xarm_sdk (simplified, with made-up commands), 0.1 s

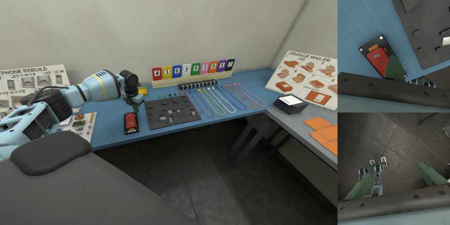R 335 -384 1141, 0 0 -100, 0 -100 0, 110. L 538 468 888, 0 0 -100, 4 -100 0, 0. Base. Head 29 43. Camera 154 39 1380, 64 35 -68, 48 -88 0
right.set_servo_cartesian([334.9, -384.2, 1141.4, 179.8, -0.1, 0.0])
right.set_gripper_position(850)
left.set_servo_cartesian([537.5, 467.8, 887.7, -179.9, -0.1, 2.1])
left.set_gripper_position(0)
base.move(0.0, 0.0, 0.0)
head.move(28.6, 43.0)

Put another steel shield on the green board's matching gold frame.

right.set_servo_cartesian([334.8, -384.0, 1141.4, 179.8, -0.1, 0.0])
left.set_servo_cartesian([549.0, 446.7, 884.7, -179.9, -0.1, 8.1])
left.set_gripper_position(309)
